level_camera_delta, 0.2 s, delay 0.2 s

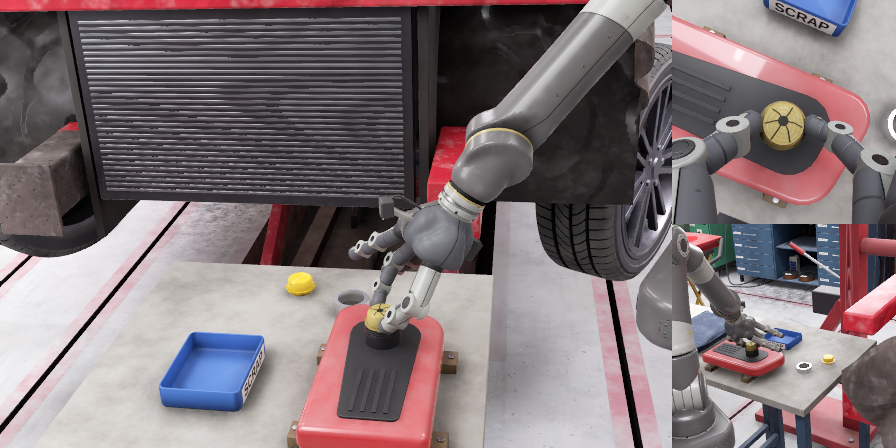R 37 645 1084, -56 83 -5, -16 -5 99, 37, tips 0 -32 175, 30 123 159, 0 28 177, -30 121 161. Camera 761, -2 43 90, 100 5 0

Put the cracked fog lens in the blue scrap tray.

R494481500500500500484t500522492i500486510m500467487r500489509
